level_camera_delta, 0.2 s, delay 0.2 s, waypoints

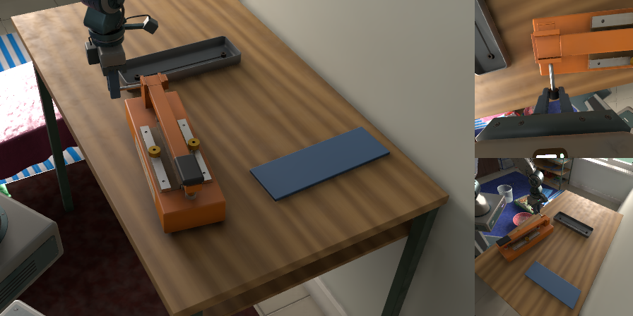R -229 796 1072, 0 100 0, 32 0 -95, 19. Base. Camera 909, 3 68 74, 100 -4 0

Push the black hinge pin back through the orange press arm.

R511500503500500500481 B500500500
